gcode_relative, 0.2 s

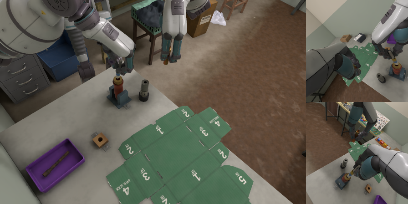R 575 -78 1015, -11 3 -99, 76 64 -6, 0, tips 20 48 153, 30 71 155, 6 65 153. L 628 63 1060, 5 -2 -100, -92 39 -5, 3, tips 21 -45 153, 30 -66 154, 5 -70 154. Base. Camera 999 -250 1491, -44 35 -83, 49 86 11

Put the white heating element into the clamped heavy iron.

T1 G91 G1 X-0.2 Y-0.7 Z-0.6 A0.5 B0.1 C0.0 S0.0
T2 G91 G1 X0.0 Y0.0 Z0.0 A0.0 B0.0 C0.0 S0.0
